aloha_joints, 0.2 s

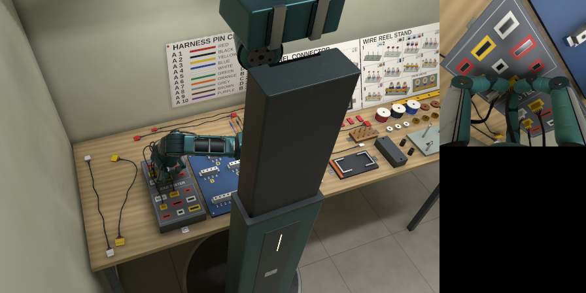R joints -72 -14 112 -35 -73 -123, 221 227 841, 4 0 -100, -95 -32 -4, 9, tips 0 -15 136, 10 6 134, -11 6 135. Torso joints 775. Base. Camera -611 385 1924, 61 -26 -75, -37 -93 2
[-1.265, -0.247, 1.946, -0.613, -1.280, -2.153, 0.06, 0.000, -0.015, 0.136, 0.010, 0.006, 0.134, -0.011, 0.006, 0.135, 0.775, 0.000, 0.000, 0.000]

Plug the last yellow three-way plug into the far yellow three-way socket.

[-1.323, -0.300, 1.957, -0.678, -1.177, -2.156, 0.00, 0.000, -0.005, 0.128, -0.002, -0.001, 0.125, 0.002, -0.001, 0.126, 0.775, 0.000, 0.000, 0.000]
